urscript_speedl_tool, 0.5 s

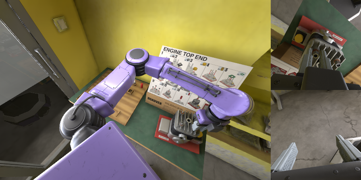R 83 1003 -390, -61 57 -55, -68 0 74, 94. L 285 458 162, 0 100 0, -100 0 6, 21. Base. Head 48 50. Camera 1489, 0 77 64, 100 0 0

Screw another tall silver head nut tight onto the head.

speedl(in_tool([0.000, 0.000, 0.000, 0.00, 0.00, 0.00]), a=5) # right
rq_move(0) # right
speedl(in_tool([0.000, 0.000, 0.000, 0.00, 0.00, -2.18]), a=5) # left
rq_move(198) # left
set_base([0.000, 0.000, 0.000])
set_head([0.00, 0.00])
